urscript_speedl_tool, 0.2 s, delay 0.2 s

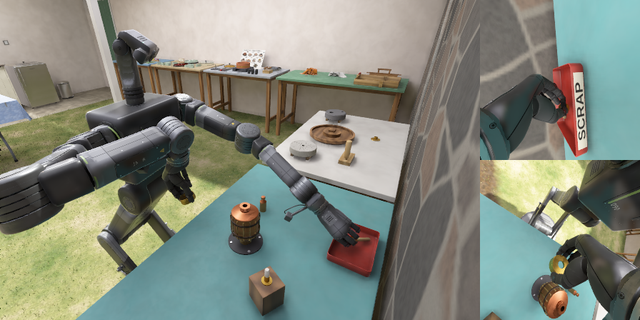R -172 455 594, 36 93 -9, -69 33 65, 38, tips 15 21 124, 21 72 125, 4 74 125, -12 68 122, -27 71 109. L 343 648 603, 67 72 16, -23 0 97, 12, tips 16 -33 125, 21 -60 126, 4 -60 126, -12 -54 122, -28 -56 109. Base. Camera 688, -1 49 87, 100 2 0

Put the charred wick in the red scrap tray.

speedl(in_tool([0.000, 0.000, 0.000, 0.00, 0.00, 0.00]), a=5) # right
rq_move(196) # right
set_thumb([0.000, 0.000, 0.000]) # right
set_index([0.000, 0.000, 0.000]) # right
set_middle([0.000, 0.000, 0.000]) # right
set_ring([0.000, 0.000, 0.000]) # right
set_little([0.000, 0.000, 0.000]) # right
speedl(in_tool([0.000, 0.000, 0.000, 0.00, 0.00, 0.00]), a=5) # left
rq_move(194) # left
set_thumb([0.000, 0.000, 0.000]) # left
set_index([0.000, 0.000, 0.000]) # left
set_middle([0.000, 0.000, 0.000]) # left
set_ring([0.000, -0.003, 0.000]) # left
set_little([0.000, -0.011, 0.000]) # left
set_base([0.000, 0.000, 0.00])
